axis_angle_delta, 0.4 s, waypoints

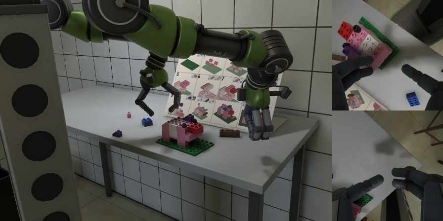R 377 -220 817, 0 0 -100, -44 -90 0, 14, tips 0 -16 129, 12 15 130, -12 15 130. L 273 66 831, 2 -28 -96, -74 64 -20, 50, tips 0 34 132, 12 -33 132, -12 -33 132. Base. Camera -187 -724 1138, 49 81 -31, 85 -53 -6

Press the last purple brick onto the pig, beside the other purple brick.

right position: 0.0 0.0 0.0; gripper: 1.3; thumb: 0.0 0.1 0.0; index: 0.0 0.0 0.0; middle: 0.0 0.0 0.0
left position: -3.1 3.7 -1.3; rotation: 0.26 -0.08 -0.96 39.3; gripper: 5.1; thumb: 0.0 0.0 0.0; index: 0.0 -0.1 0.0; middle: 0.0 0.0 0.0
base: 0.0 0.0 0.0
